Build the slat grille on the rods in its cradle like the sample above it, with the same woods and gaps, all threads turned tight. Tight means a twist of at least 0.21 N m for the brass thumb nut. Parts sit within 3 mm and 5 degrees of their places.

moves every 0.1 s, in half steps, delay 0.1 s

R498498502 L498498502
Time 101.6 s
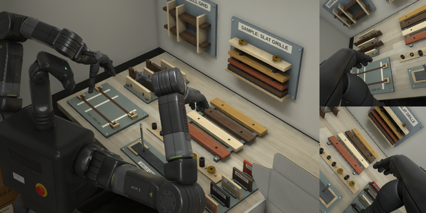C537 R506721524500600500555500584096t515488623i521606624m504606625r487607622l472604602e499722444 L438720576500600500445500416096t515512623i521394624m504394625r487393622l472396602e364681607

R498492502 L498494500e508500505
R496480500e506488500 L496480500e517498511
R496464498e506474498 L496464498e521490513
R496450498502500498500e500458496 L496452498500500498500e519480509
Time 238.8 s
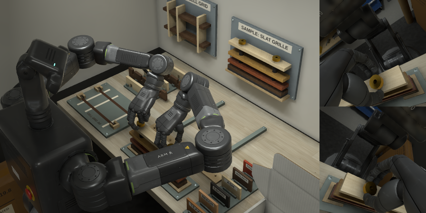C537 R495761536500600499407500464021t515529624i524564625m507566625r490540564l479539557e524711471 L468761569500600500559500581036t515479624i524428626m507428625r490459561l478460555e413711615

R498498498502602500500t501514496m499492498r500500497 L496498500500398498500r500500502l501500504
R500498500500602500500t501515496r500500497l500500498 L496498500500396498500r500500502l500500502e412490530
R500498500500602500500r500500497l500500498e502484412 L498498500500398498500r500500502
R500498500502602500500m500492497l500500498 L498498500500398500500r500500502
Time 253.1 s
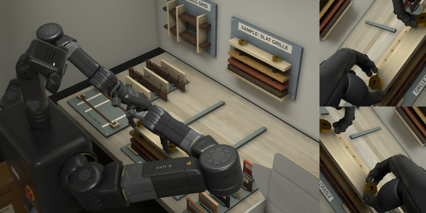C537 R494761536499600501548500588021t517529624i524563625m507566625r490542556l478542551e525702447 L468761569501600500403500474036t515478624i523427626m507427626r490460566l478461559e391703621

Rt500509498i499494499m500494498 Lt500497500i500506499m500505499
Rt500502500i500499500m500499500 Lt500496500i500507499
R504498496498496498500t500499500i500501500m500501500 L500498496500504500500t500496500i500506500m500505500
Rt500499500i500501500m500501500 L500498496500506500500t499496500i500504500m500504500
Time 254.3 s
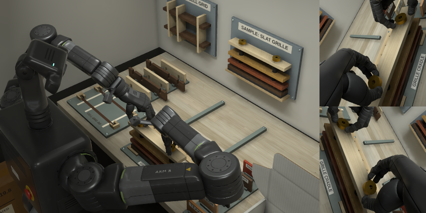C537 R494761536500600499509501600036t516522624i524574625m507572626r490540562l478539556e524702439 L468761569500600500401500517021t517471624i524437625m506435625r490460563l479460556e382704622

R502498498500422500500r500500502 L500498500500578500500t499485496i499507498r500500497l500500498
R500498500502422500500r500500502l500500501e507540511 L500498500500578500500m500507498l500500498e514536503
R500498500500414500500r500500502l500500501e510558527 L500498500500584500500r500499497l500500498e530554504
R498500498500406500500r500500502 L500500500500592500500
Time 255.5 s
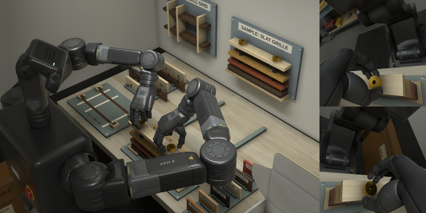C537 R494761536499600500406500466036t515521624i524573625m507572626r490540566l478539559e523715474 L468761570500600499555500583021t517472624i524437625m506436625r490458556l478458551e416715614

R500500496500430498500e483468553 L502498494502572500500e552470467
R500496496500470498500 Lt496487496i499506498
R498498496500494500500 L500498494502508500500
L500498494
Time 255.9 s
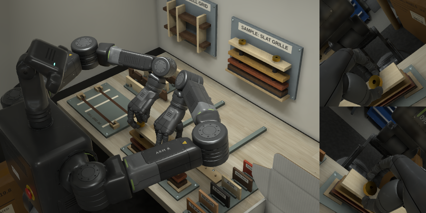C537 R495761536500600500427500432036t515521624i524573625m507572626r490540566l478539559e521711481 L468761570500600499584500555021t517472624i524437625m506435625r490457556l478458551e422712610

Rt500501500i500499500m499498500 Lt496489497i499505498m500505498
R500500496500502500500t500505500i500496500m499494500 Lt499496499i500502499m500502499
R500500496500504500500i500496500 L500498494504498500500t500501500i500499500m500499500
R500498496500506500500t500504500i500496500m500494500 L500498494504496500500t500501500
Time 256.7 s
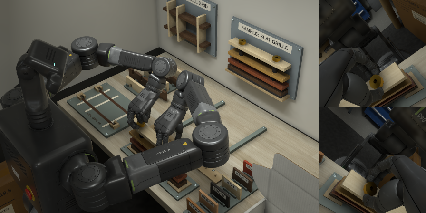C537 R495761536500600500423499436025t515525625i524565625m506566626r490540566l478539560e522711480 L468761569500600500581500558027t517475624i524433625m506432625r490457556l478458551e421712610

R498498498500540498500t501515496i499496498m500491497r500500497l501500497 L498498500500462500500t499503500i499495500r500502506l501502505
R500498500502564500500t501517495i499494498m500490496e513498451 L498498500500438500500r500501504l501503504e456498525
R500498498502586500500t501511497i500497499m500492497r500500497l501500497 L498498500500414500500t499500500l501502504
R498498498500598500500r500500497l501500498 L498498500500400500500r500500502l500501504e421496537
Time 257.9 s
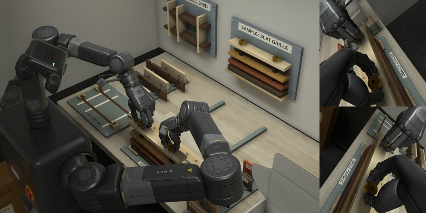C537 R494761536500600500447500585021t515529624i523564625m506566625r490541557l479540552e524703442 L468762570499600501431499573036t515479624i523428625m506428625r490459566l478461559e385704622

R500498496500572500500 L500498498500428500500
R502498496500570500500e498490502 L500498496500430500500e504498496
R502500496500572498500r500502499e509530511 L500498496500426500500e516538505
R504500498498582498500e516550531 L500500498500416500500e536554506
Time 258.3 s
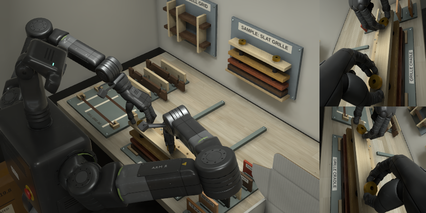C537 R494761536499600500502500600021t516529624i523565625m506566626r490542556l478541551e523698440 L468761569500600500403500523036t515479624i523428625m506428625r490459566l478461559e383701622

R504498498498588498500 L502498498500412500500
R504498498500562498500 L502496498500440498500
L502496498502476498500
hold
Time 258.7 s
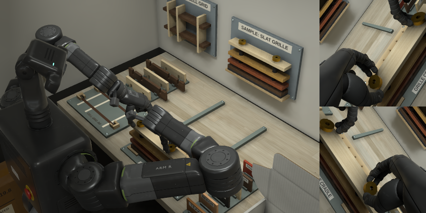C537 R494761536499600501548500588021t517529624i523565625m506565626r490543556l478541551e525702447 L468761569501600500403501475036t515479624i523428625m506428625r490459566l478461559e391704622

Rt498513496l500501500
hold
R504498496
Rt499507498i500497499m500495498 Lt500495500i500504500m500505500
R504498496498498498500t501500500i500500501m500499500l500499500 L500498498500502502500
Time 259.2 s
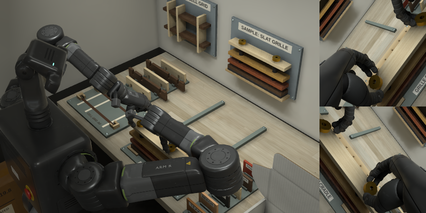C537 R494761536499600501548500587021t516529624i523565625m506565626r490543556l478542551e525702447 L468761569500600500403501474036t515478624i523428625m506428625r490459566l478461559e391704621

R504498496498496498500t500499500i500501500m500501500 L500498498500504502500i500504500m500505500
R502498496498494498500t500499500i500502500m500502500 L500498498500506500500t500496500i500504500m500505500
R502498496500494500500t499499500i500502500m500502500 L500498498500508500500i500504500
R500498498500492500500t499498500i500502500m500503500 L498498498500510500500t500499500i501500500m500501500
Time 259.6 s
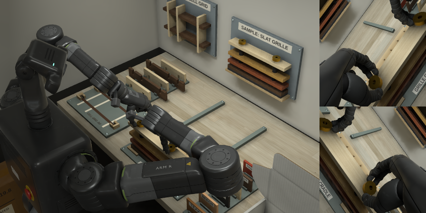C537 R494761536500600500546500589026t517526624i524567625m506567626r490543556l478541551e525702446 L468761569500600500402500479025t515474625i523434625m506434626r490459566l478461559e390704622

R500498498500482500500t498495500i500505500m500505500r500498504l500500502 L498498500500520500500t500494498i500501499m500503498r500500499
R500498498500466500500t498495500r500499504l501499503 L498498500500534500500t501487496i499505498m500506497r500500497l501500497
R498498498500450500500r500498507l501498506 L498498498500552500500t501483495i499507498m500508497
R498498498500434500500t499499500r500500504e494498468 L498498498498566500500t500487497i499505499m500506498r500500497e464496502
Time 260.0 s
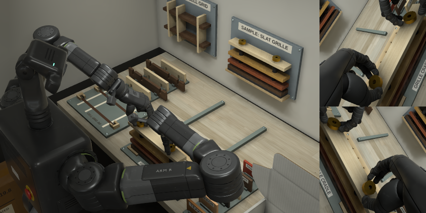C537 R495761536500600500524500597036t516521624i524572625m506572626r490541560l478540554e524703442 L468761569499600501400499502022t516472624i524434625m506435625r490460563l479461557e385706622

R500500498500424500500r500500503l500500503 L500498498498576500500t500490498i499504500r500500497l501499498
R502498500500420500500r500500502l501500502 L500498498500580498500i499504499l501499498
R500500498500420500500r500500502 L500498498500580498500r500500497l500499498
R500498500502418500500e509552515 L500498500500582500500m500505498l500500498e518514501
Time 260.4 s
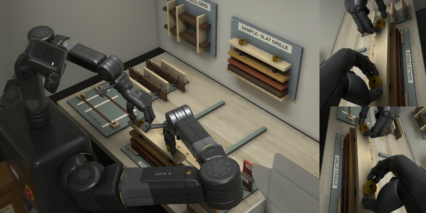C537 R495761536500600499471501596036t515521624i524572625m506572626r490541564l479539558e524704439 L468761569500600500415500553023t516473624i523435625m506435625r490460560l479460554e382707623

R498498498500412500500r500499501l500500501 L500498498500586500500r500499497l500500498
R498500498500408500500r500499501l500500501 L498498498500592500500t499488497l500499498
R498496500500402500500 L498498498500598500500t499486496i500505499m500506498r500499498
R498500500500398500500r500500501 L498498498500602500500t499484496i500506499m500507498r500499498l500499499e579516485
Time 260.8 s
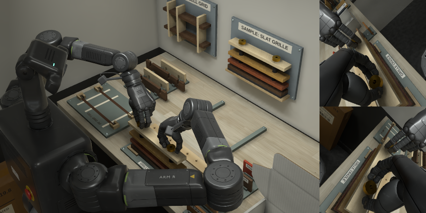C537 R495761536500600500424500565036t515521624i524572625m506572626r490540565l479539559e526712445 L468761570500600500456500590023t516472624i523435625m506435625r490459558l478459552e388710623

R498498498500396500500 L498498498500604500500l500499499
R498498498500396500500 L498498498500604500500r500499499
R498498498500396500500e488492593 L498498496500604500500t498486495e592506466
R498500498500398500500 L498498496502604500500
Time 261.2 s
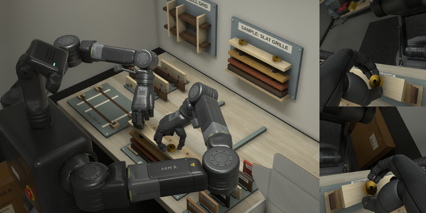C537 R495761536500600500401500488036t515521624i524572625m506572626r490540566l479539559e525716467 L468761570500600499536501593022t516472624i524435625m506435625r490458556l478458551e409714617

R500498498500398498500e478484585 L498498496504604500500e583494457
R498498498500406498500e477470575 L500498496502596502500e569482458
R500496498500442498500 L500498498502560502500
R500498498500478500500
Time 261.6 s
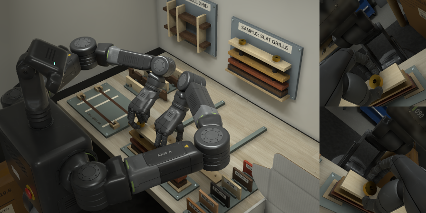C537 R495761536500600500426500433036t515521624i524572625m506572626r490540566l479539559e521712481 L468761570500600499583501556022t516472624i524435625m506435625r490458556l478458551e422712610

hold
hold
R498498496500502498500t500503500i500497500m500496499 Lt498490498i499505499m500505498
R498498496500504498500t500504500i500495500m500494499 L498498498504496500500t499497500i500501500m500502500
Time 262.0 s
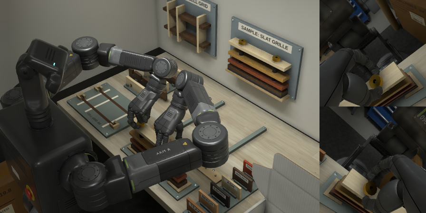C537 R495761536500600500427500432035t515522624i524572625m506572626r490540566l479539559e521712481 L468761570499600499584501555022t516472624i524434625m506435625r490458556l478458551e422712610

R500498498500506500500t500504500i500495500 Lt500501500i500499500m500499500
R500498498500506500500t500503500i500495500m500495500 L498498498502494498500t500501500i500499500m500499500
R500498498500508500500t500503500i500495500m500501500 L498498498502494498500t500501500i500498500m500498500
R498498498500514500500t500503500m500501500e503494492 L498498500502488500500t500502500i500497500m500497500
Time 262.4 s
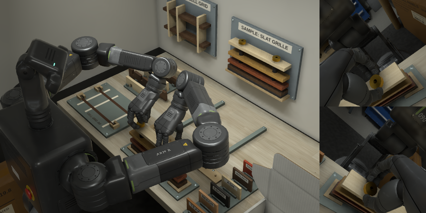C537 R495761536500600500424500435025t515526624i524565626m506567625r490540566l479539559e522712480 L468761569500600500582500558026t516474624i525433625m506434626r490458556l478458551e421712610

R498500500500528500500t500504500i500499500 L498498500500474500500t500504500i500495500m500494500r500501502l500501501
R498498500500544500500t500503499i500498499m500497499 L498498500500458500500t499505500r500501504l501502503
R498500498502568500500t501508498i499495498m500494498r500500498l500500498 L498498498500432500500t499503500i499498500l501502506e452498527
R498500498502590500500t502513497i499492498m500492498r500500497l501500497e519500423 L498500500500410500500r500501506l500500504
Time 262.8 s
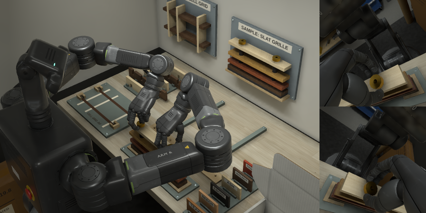C537 R495761536500600500407500462023t515528624i524564625m506568625r490540566l479539559e524712473 L469761569500600500561500579036t516479624i524428625m507428626r490459559l479460554e416712614

R498498498500600500500t502514497i498491498m500492498r500500497 L498498500500400500500l500501502
R498498500500602500500t502514496r500500497l501501497e510492408 L496498500500396500500r500501505l500500502e412494534
R500498500500604500500i498491497m500492497r500500497 L498496500500396498500r500500502
R500498498502604500500r500500497l500500498 L498498500500398498500r500500502l500500502
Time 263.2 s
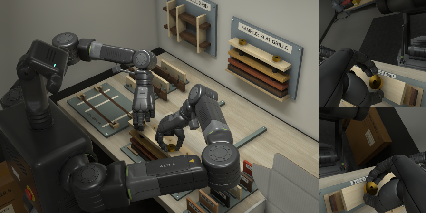C537 R495761536500600499406500533022t515529624i524564625m506567625r490540561l479540555e526710455 L468761569500600501492499600036t516479624i524428625m506428626r490460565l478460558e398710620

R498500498502602500500t502513496i499492497r500500497l500500498e495476418 L498500500500398500500e421480515
R500498498500600498500t502514496l500500498 L498496498500398500500
R500498498500590500500r500501497l500501498e487448451 L498496498500408498500l501500501e444452500
R500498498502580500500i498491498l500501498 L498496498500420498500
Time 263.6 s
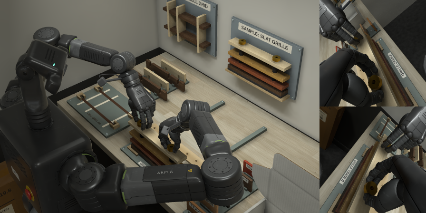C537 R494761536500600499449501586021t515529624i524564625m506567625r490541558l479540553e524703441 L468761570500600501429499571036t516479624i524428625m506428626r490460566l478460559e384704622

R500498496502574500500t502513496i498492498 L500498498500426500500e482454493
R500498496500572498500r499501499l500501499 L500500496498428500500
R502498498498570498500t502514496i498491497e500498504 L500498496500430500500e504500502
R502500498498574498500i498490497r500501499e511536517 L500498498500424500500e518540507
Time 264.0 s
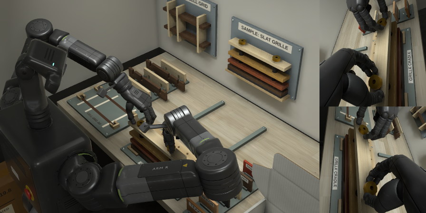C537 R494761536500600500498500600021t516529624i524564625m506567625r490542557l478542551e523697440 L468761569499600500404499527036t516479624i524428625m506428626r490460566l479460559e382699621

R502500498500588500500r500502499e516550537 L502500498500412500500e542550505
R504498498500586498500t501513496 L502498500500416498500
R504498498500552498500 L502496498502448498500
hold
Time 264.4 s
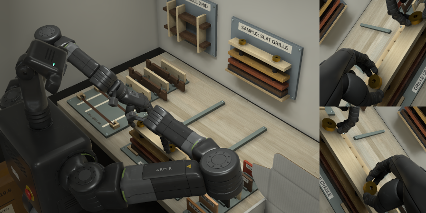C537 R494761536500600500548500588021t517529624i524564625m506567625r490543556l478542551e525703447 L468761569500600500403500476036t516479624i524428625m506428626r490460566l479460559e390705622

hold
L500498498
R502498496t500508498i499494499m500496499 Lt499496500i500505500m500505500
R502498496500498500500t500501500i500499500m500499500 L500498498500502500500t499495500
R502498496500496500500t500499500i500501500m500501500 L500498498500504500500i500505500m500506500
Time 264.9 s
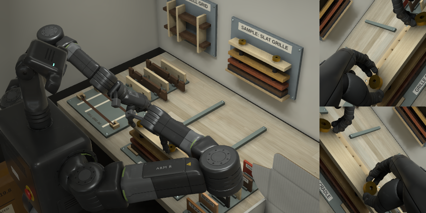C537 R494761536500600500548500588022t517529624i524564626m506567625r490543556l478542551e525703447 L468761569500600500403500475031t515477624i524431625m506430626r490460566l479460559e391704621

R502498496498494500500t500499500i500501500m500501500 L500498498500506500500t500496500i500505500m500505500
R502498496498494500500t500498500i500502500m500502500 L498498498500506500500t500496500
R500500498500494500500t500498500i499502500m500503500 L498498498500510500500t501496499i500502499m500502499
R500500498500486500500t499495500i499506499m500504500r500498502l500499502 L498500498500518500500t501490497i499504498m500505497r500500497l500500498
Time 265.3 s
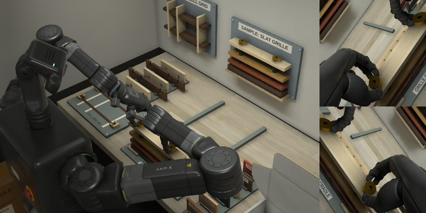C537 R495761536500600500545500589027t517526624i525567626m506569625r490543556l478542551e525703446 L468761569500600501402500479024t515474625i524435626m506434626r490460566l479460559e390705622

R498500498500470500500i499506499r500499503l501498503 L500500500500532500500t501484495i499507497m499508496
R498498498500452500500t498497500i500504500r500498507l501498505 L498498500500548500500i499506498r500500497l500500497
R498498498500436500500i500501500r500500505l500499503 L498498498500564500500t500484496i499506499r500500497
R500498498500426500500r500500502 L500498500498574500500t500485496l501499498
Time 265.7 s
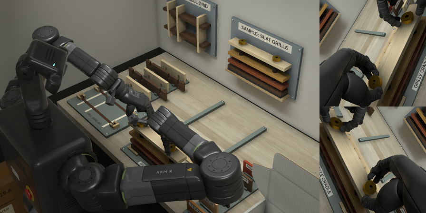C537 R494762536500600500526500596035t516522624i524573625m506572625r490542560l479540554e525704442 L468762569500600501400500500022t516472624i524436624m506435625r491460563l479460557e385706622

R500498500500422500500i500499500r500500502l500500502 L500498500498578500500i499507498r500500497l501499498
R502498500500420500500 L500498500500578500500
R500498500500420500500r500500502e507532514 L500498500500580500500t500485496r500500497l500500498e516500497
R500498500500414500500r500500502l501500502 L500498500500586500500
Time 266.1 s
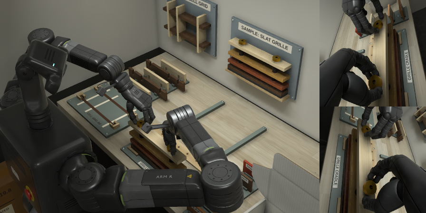C537 R495761536500600499473501596035t515522624i524572625m506572625r490541563l478539557e524707439 L468762569499600500414499551021t516472624i523436625m506435625r491460560l479459554e382708623

R498500498500408500500 L500498500500590498500r499499498l500500498
R498500498500402500500r500499501 L500498498500598500500e567526492
R498498500500398500500r500499501l500500501 L500498498500602500500
R500498500500396500500 L500498498500604500500t499485496r500499499l500499499e588516480
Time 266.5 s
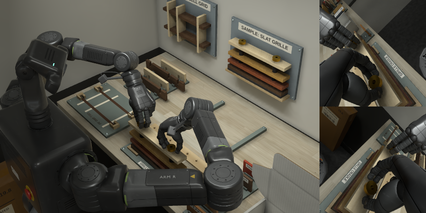C537 R495762536500600500416501554035t515522624i524572625m506572625r490541565l479539559e526715452 L468761570500600500469500595021t516472624i523437625m506436625r490459558l479459552e395713622

R500498500500396500500 L498498496500604500500
R498498498500396500500e490496594 L498498496502606500500e595502464
R498498496500398500500 L498498496502604500500r500499499
R498498496500396500500e480486587 L500498496502604500500e583494457
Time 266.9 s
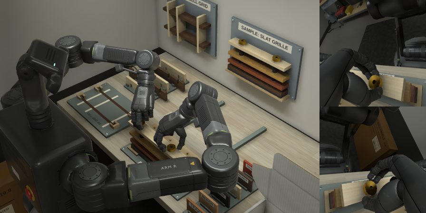C537 R495761536500600500402500483035t515522624i524572625m506572625r490540566l479539560e524716470 L468762570500600500541500591021t516472624i523436625m506436625r490459557l478458551e412714616

R498498498500402500500e477472579 L500498494502600502500e575486457
R500496500500434498500 L500498496502568502500t497485496r499499499
R500498498e490480523 L500498496502530500500
Re498492506
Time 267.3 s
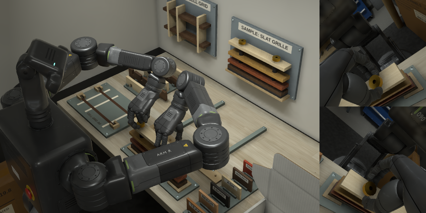C537 R495761536500600500426500432035t515522624i524572625m506572625r490540566l479539560e521712481 L468762570500600499583501555021t516472624i523436625m506435625r490457556l478458551e422712610

R500498496500500500500
hold
hold
R498498498500502498500t500501500i500498500m500498500 L500498494502498500500t498488497i499505499m500506498
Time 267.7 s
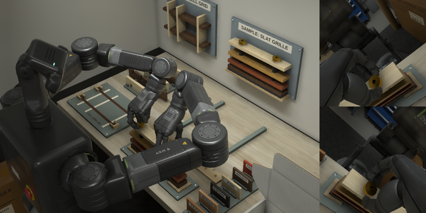C537 R495761536500600500427500432035t515522624i524572625m506572625r490540566l479539560e521711481 L468762570500600499584500554021t515472624i524436625m506435625r489457556l478458551e422712610

R498498496500504498500t500504500i500495500m500495500 L500498494502496500500t499495499i500502500m500502500
R500498496500504500500i500495500m500495500 L500498494502496500500t500501500i500499500m500499500
R500498496500506500500t500504500i500495500m500495500 L500498496502496500500t500501500
R500500498500510500500t500503500i500495500m500495500 L500498496502494500500t500502500i500498500m500498500
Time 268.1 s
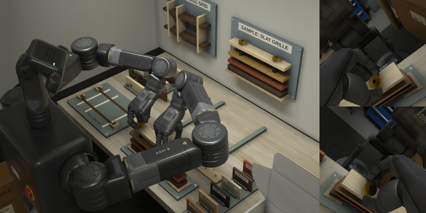C537 R495761536500600500426500433028t515525624i524568625m506568625r490540566l479539560e521711481 L468762570500600499583500556023t516473624i524435625m506434625r489457556l478458551e422712610

R498498498502516500500t500503500 L498498498502488500500t499502500i500498500m500498500
R498498498502528500500t500504499i499498499m500498499r500500499l500500499 L498498498502474500500t499504500i500496500m500495500r500500501l500500501e485496509
R500498498500544500500t501511497i499496498m500495497r500500497l500500497 L498500500502456500500t499504500i500495500r500501504
R500500498500568500500t501513496i499495498m500493496l501500497e515502447 L498498500500432500500l501502505
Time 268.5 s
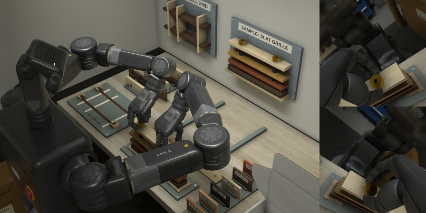C537 R495761536500600500416500446023t515527624i524564625m506566626r490540565l478539559e523712476 L469762569500600500574500567031t515477624i524431625m506430625r490457557l478458552e419712612

R498498500500588500500t501509498i499497499m500494497r500500497 L496498500500412500500m500498500r500502506l500501503e432502536
R498498500500600500500t501509498i499495499m499492498r500500497l501501498 L496498500500400500500r500500504l501503504
R498498500502604500500t502511498m499491498l501501498 L498496500500396500500r500499503l501502503e410490534
R498498498502602500500t501509498i500496499m499493498r500500497l500500498 L498498500500396500500r500500502l501501503
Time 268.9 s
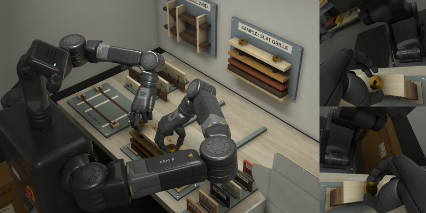C537 R495762536500600499400500506021t515528624i523563625m506566625r490540562l479540556e526712460 L468762569499600500520500598036t515479624i524428625m506428625r490459563l478461556e403712619

R500498498502602500500t501510497l500500498e500480412 L498498500500398498500r500500502e410482522
R500500498500602500500t501512497i499495499m500492497r500501497l500500498 L498500500500398498500
R500498498500600500500t501513496m500491496l500501498 L498498500500400498500r500501501l500500501
R500498498502590500500t502514496i499493498m500490496r500501498l500501498e487452451 L498496498500408500500e446454500
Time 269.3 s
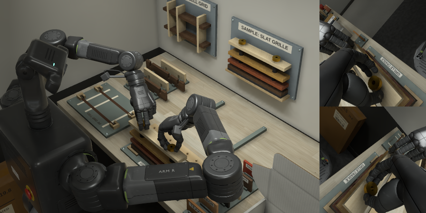C537 R494761536500600499430501571021t515529624i524563625m506566625r490541558l479540553e525707443 L468762570500600501449499586036t515479624i524428625m506428625r490459565l479461559e387707623

R500498498502580500500 L498496496500418500500r500501501
R500498496500576498500r499501499l500501499 L500496496500426500500e480448493
R500500496500574498500 L500500498500428500500e492472495
R502500498500572498500e502502504 L500498498500426500500e504506500
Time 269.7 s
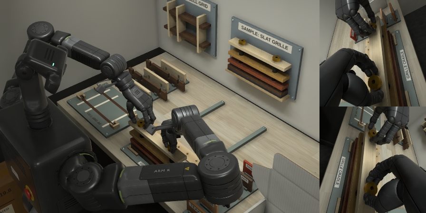C537 R494761536500600500480500598020t516529624i524563625m506566625r490542557l478541551e523697439 L468762570499600500410499544036t515479624i524428625m506428625r490460566l478461559e382698621

R502500498498578498500t501513496r500501499e513542517 L500498496500420500500e519542509
R504500498498592500500e517554541 L502498498500408500500e546548505
R504498498500582500500t500511497i499494498r500501499 L504498500500418498500
R504498496500546498500t500513496i498493498 L502496498502454498500
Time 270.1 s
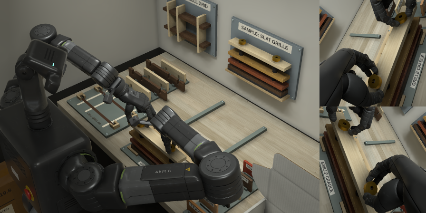C537 R494762536499600500530500596020t516529623i524563625m506566625r490542556l478542551e525704443 L468762569499600500400499495036t515479624i524428625m506428625r490460566l478461559e386705622

L500496498502486500500
hold
R504498496500502498500i499493498 L500498498500500500500
hold
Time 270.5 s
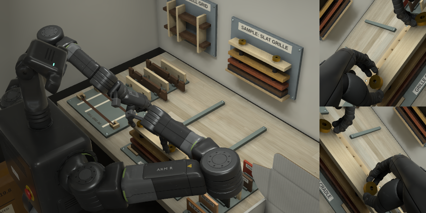C537 R494762536500600501548500588021t516529624i524564625m506566625r490543556l478542551e525705447 L468761570500600500403500474036t515479624i524428625m506428625r490460566l478461559e391705622

hold
R504498496498500500500
hold
hold
